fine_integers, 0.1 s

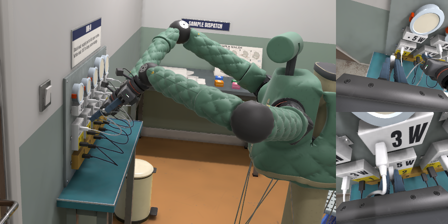R 887 141 977, 73 -1 -68, 0 -100 0, 12. L 787 318 1089, 71 0 -71, 0 -100 0, 12. Base. Camera 524 1734 1591, 3 -94 -33, -100 -6 8
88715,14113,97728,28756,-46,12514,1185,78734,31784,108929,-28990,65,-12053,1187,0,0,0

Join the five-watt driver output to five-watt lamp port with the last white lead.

89422,14130,97543,28751,-49,12721,0,78945,31831,108760,-29005,62,-12030,0,0,0,0
